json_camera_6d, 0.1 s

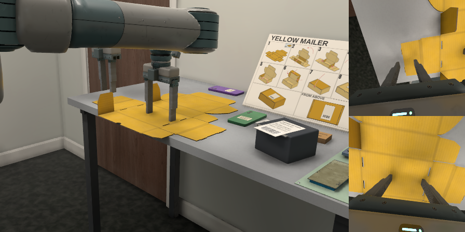R -47 -8 1266, -2 95 31, 71 23 -66, 103. L -259 -109 1454, 1 96 28, 71 19 -68, 50. Base. Camera 403, 2 -95 -31
{"right": {"position": [-0.047, -0.008, 1.266], "rotation": [0.704, -0.210, 0.678, 0.710, 0.234, -0.665], "gripper": 0.103}, "left": {"position": [-0.259, -0.109, 1.454], "rotation": [0.707, -0.206, 0.676, 0.707, 0.189, -0.682], "gripper": 0.050}, "base": [0.000, 0.000, 0.000]}

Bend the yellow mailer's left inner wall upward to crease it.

{"right": {"position": [-0.048, 0.002, 1.269], "rotation": [0.704, -0.208, 0.679, 0.710, 0.233, -0.664], "gripper": 0.104}, "left": {"position": [-0.255, -0.082, 1.459], "rotation": [0.707, -0.205, 0.677, 0.707, 0.189, -0.681], "gripper": 0.050}, "base": [0.000, 0.000, 0.000]}
